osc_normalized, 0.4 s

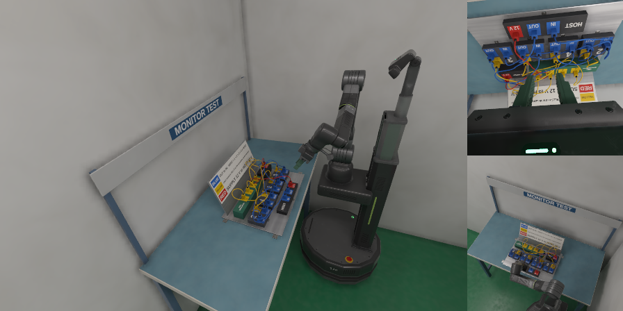R 249 341 253, 52 0 -85, 0 100 0, 35. Base. Camera 39 1271 920, 45 -72 -52, -88 -45 -13

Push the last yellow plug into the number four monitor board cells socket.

[0.009, -0.003, -0.002, 0.000, 0.000, 0.000, 0.37, 0.000, 0.000, 0.000]
